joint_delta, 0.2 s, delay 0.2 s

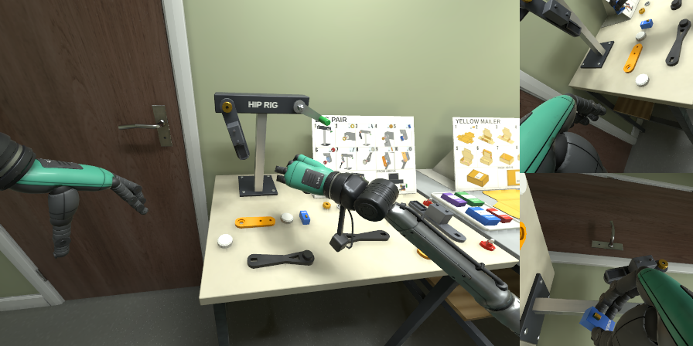R joints 42 52 -21 120 50 -33 -46, 634 -171 151, 91 -3 -42, 18 93 33, 14, tips 15 30 124, 24 60 125, 6 59 125, -10 42 56, -22 42 51. L joints 124 75 -91 122 99 -65 7, 487 196 158, 0 0 -100, -75 67 0, 96, tips 15 12 123, 21 -106 124, 4 -106 125, -13 -107 122, -28 -104 102. Torso joints 142. Base. Camera 213 -15 404, 86 -16 -48, -16 -99 4

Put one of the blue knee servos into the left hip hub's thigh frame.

R680396308454363445284486t502523492i498488496m499489494r500499501l501499501 L500500500500500501500500 B500500500
